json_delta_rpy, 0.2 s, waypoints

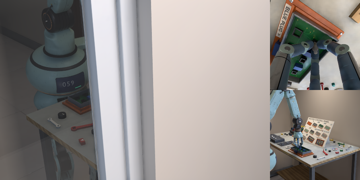R 304 74 47, 3 4 -100, 97 25 4, 8, tips 0 -12 146, 11 6 146, -10 6 147. Base. Camera 1956 -633 905, -80 41 -44, 47 88 -4

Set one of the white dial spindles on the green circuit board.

{"arm": {"position": {"x": 0.1, "y": 0.0, "z": 0.0}, "rotation": {"roll": 0.0, "pitch": -0.1, "yaw": 0.0}, "grip": 0.05, "thumb": {"thumb_x": 0.0, "thumb_y": -0.7, "thumb_z": 0.1}, "index": {"index_x": 0.7, "index_y": 0.3, "index_z": 0.0}, "middle": {"middle_x": -0.5, "middle_y": 0.5, "middle_z": 0.0}}}
